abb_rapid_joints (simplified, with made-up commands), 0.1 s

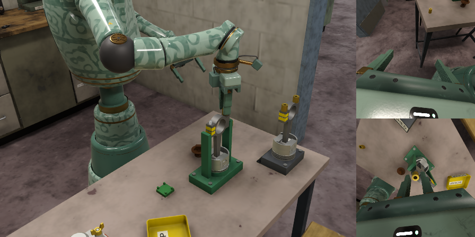R joints 37 68 -40 101 107 -111 -130, 403 -430 1034, 0 -1 -100, 19 -98 1, 26. L joints -7 43 -32 103 84 -28 118, 345 169 875, 47 -67 -57, -87 -44 -20, 110. Torso joints 469. Base. Camera 256 -1341 1555, 1 86 -52, 100 -3 -4
T_ROB_R: MoveAbsJ [36.9,67.6,-40.0,101.1,106.7,-110.7,-130.0], v10, fine, tool0;
T_ROB_R: g_MoveTo 26.5;
T_ROB_L: MoveAbsJ [-7.2,43.3,-31.9,102.9,83.9,-28.3,117.9], v10, fine, tool0;
T_ROB_L: g_MoveTo 110.0;
Set_torso [468.5];
Set_base [0.0,0.0,0.0];

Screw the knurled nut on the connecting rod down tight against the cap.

T_ROB_R: MoveAbsJ [37.0,67.5,-40.1,101.1,106.7,-110.8,-130.0], v10, fine, tool0;
T_ROB_R: g_MoveTo 0.5;
Set_base [0.0,-0.1,0.0];
